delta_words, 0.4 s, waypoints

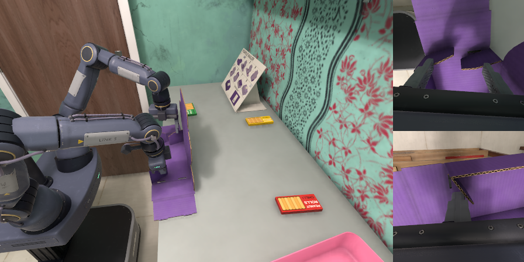R -146 547 530, 4 98 21, -18 -20 96, 0. L -154 522 746, 1 100 0, 100 -1 -4, 83. Base. Camera 1402, -3 58 81, 100 4 0

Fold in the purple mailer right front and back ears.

R left 39 up 1 away 32 tipaway 0 L left 1 down 11 tipleft 2 open 1 B500500500
